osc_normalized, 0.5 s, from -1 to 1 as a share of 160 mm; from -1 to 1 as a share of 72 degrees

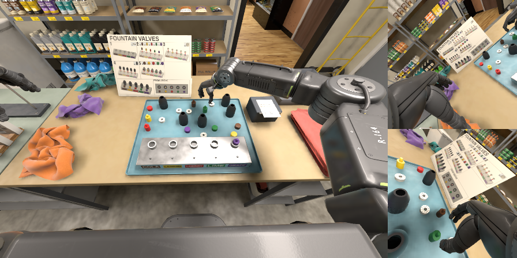R 630 -70 95, -1 0 -100, 82 57 -1, 44, tips 12 11 104, 20 68 105, 6 68 105, -9 33 55, -18 33 49. L 382 402 307, 0 0 -100, -100 0 0, 81, tips 13 10 103, 18 -89 104, 3 -89 105, -11 -90 102, -24 -88 86. Base. Head -1 53. Camera 127 0 526, 60 -2 -80, -2 -100 0

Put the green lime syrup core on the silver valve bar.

[0.000, 0.002, -0.082, 0.000, 0.000, 0.000, 0.01, -0.001, 0.015, 0.000, 0.000, -0.020, 0.000, 0.000, -0.020, 0.000, 0.000, 0.000, 0.000, 0.002, -0.007, 0.011, 0.000, 0.000, 0.000, 0.000, 0.000, 0.000, -1.00, 0.000, 0.000, 0.000, 0.000, 0.000, 0.000, 0.000, 0.000, 0.000, 0.000, 0.000, 0.000, 0.000, 0.000, 0.000, 0.000, 0.000, 0.000, 0.000, 0.000]
